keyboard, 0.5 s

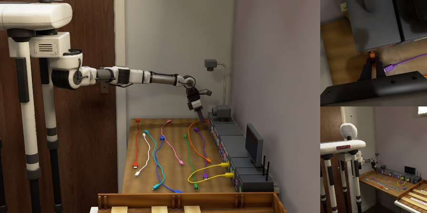R 232 678 2054, 36 93 1, 3 0 -100, 12. Base. Camera 728, 0 28 96, 100 -1 0

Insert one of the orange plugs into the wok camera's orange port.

> d13 f1 l1 x12
